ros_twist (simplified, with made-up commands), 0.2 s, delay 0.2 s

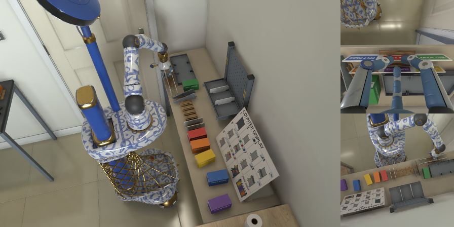R 338 420 874, 0 1 -100, 58 81 1, 20, tips 0 -18 146, 16 9 147, -16 9 146. Base. Camera 56 -964 2217, 12 60 -79, 95 -29 -8

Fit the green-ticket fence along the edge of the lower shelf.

twist: {linear: {x: 0.001, y: -0.004, z: -0.058}, angular: {x: 0.00, y: 0.00, z: 0.02}}
gripper: {position: 0.020}
thumb: {thumb_x: 0.000, thumb_y: 0.000, thumb_z: 0.000}
index: {index_x: 0.000, index_y: 0.000, index_z: 0.000}
middle: {middle_x: 0.000, middle_y: 0.000, middle_z: 0.000}
cmd_vel: {linear: {x: 0.000, y: 0.000}, angular: {z: 0.00}}
